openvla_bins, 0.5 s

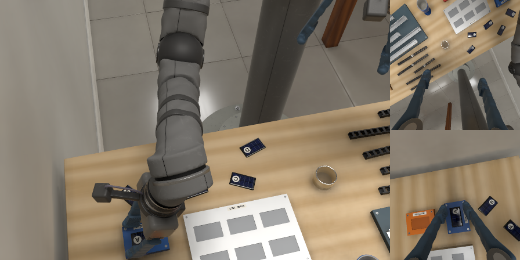R -114 200 744, -37 57 73, -21 -82 53, 42. L 250 -136 665, -1 54 84, -88 -40 25, 124. Camera 766, 1 -54 -84

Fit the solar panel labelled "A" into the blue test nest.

148 102 95 128 128 128 85 128 128 128 128 128 128 255
